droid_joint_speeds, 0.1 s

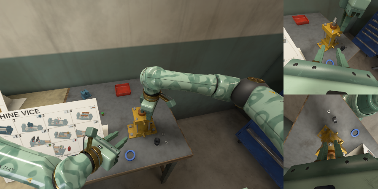R joints 76 33 -81 101 111 -111 48, 449 -129 165, -1 1 -100, -82 57 1, 21. L joints 88 32 -129 136 5 -72 -57, 366 15 174, 62 -62 -49, -70 -71 0, 36. Torso joints 398. Base. Head -13 44. Camera 127 -18 620, 71 -16 -69, -22 -98 0

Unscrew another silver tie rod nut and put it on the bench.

[0.23, 0.04, -0.29, 0.02, -0.02, 0.32, 2.11, 0.81, 0.00, 0.00, 0.00, 0.00, 0.00, 0.00, 0.00, 0.67, 0.000, 0.000, 0.000, 0.00, 0.00, 0.00]
